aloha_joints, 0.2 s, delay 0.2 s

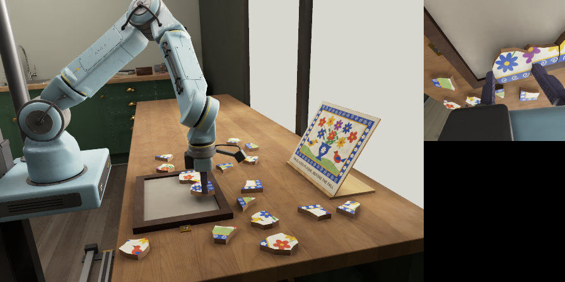R joints -2 48 -46 113 41 49 97, 463 -241 52, 0 0 -100, 13 99 0, 58. Torso joints 507. Base. Camera 358 -933 397, 18 94 -30, 98 -20 -5
[-0.033, 0.844, -0.809, 1.980, 0.709, 0.861, 1.692, 0.81, 0.507, 0.000, 0.000, 0.000]

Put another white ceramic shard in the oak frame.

[-0.023, 0.863, -0.790, 1.980, 0.738, 0.841, 1.680, 0.68, 0.507, 0.000, 0.000, 0.000]
